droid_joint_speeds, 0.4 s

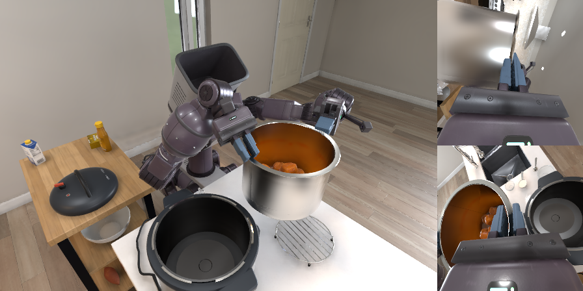R joints 135 79 -32 84 -120 100 45, 786 -391 441, 83 -11 -55, -27 -93 -23, 13. L joints 141 36 -46 60 -70 43 69, 834 -150 429, 27 -96 -8, 0 -8 100, 4. Torso joints 64. Camera 1095 -749 800, -62 53 -58, 65 76 -1

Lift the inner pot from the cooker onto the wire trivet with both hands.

[-0.05, -0.25, -0.15, 0.37, -0.25, 0.20, 0.62, 1.00, -0.32, 0.20, 0.29, 0.05, 0.34, 0.33, -0.51, 1.00, 0.000]
